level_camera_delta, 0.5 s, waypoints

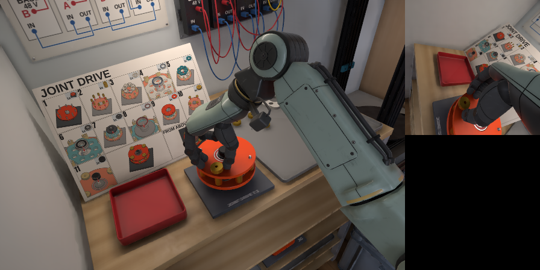R -22 390 403, 0 100 0, -95 0 33, 36, tips 19 25 149, 31 81 150, 8 80 150, -13 48 80. Base. Camera 504, -7 62 78, 99 11 0

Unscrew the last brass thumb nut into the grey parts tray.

R509501482500523500490t499510499i500499499m500500500r500500499 B500500500
